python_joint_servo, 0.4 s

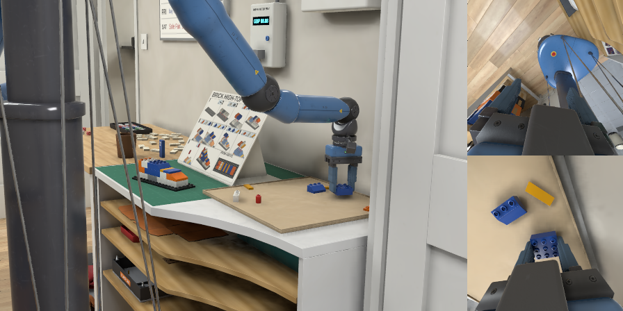R joints 32 35 50 0 -85 -66, 546 -511 38, -1 0 -100, 56 -83 0, 46. L joints 10 -48 143 0 -100 -10, 135 225 100, -9 -1 -100, 0 -100 1, 94. Torso joints 697. Base. Camera -1097 -796 451, 92 35 -19, 36 -93 1
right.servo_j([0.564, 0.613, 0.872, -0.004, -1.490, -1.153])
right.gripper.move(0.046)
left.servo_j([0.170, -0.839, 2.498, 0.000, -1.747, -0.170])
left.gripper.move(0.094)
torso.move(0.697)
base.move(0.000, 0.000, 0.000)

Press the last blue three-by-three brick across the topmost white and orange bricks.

right.servo_j([0.564, 0.599, 0.991, -0.004, -1.595, -1.154])
right.gripper.move(0.037)
left.servo_j([0.169, -0.839, 2.498, 0.000, -1.747, -0.169])
